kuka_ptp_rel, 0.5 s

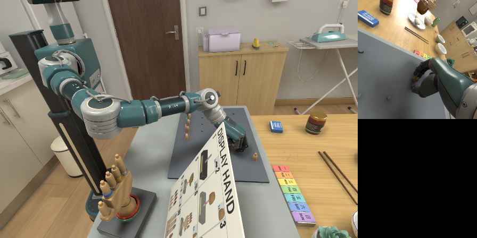R joints 75 50 -84 75 49 -62 61, 686 -330 25, 0 -1 -100, 90 -43 0, 26, tips 15 26 124, 23 67 125, 6 67 125, -10 40 66, -21 39 59. Torso joints 643. Base. Camera 498 -838 513, -1 83 -55, 100 -5 -9

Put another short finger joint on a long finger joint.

GRIP(9.9)
SET_thumb({thumb_x 0.1, thumb_y 7.0, thumb_z 0.0})
SET_index({index_x 0.0, index_y -7.5, index_z 0.1})
SET_middle({middle_x 0.0, middle_y -8.2, middle_z 0.1})
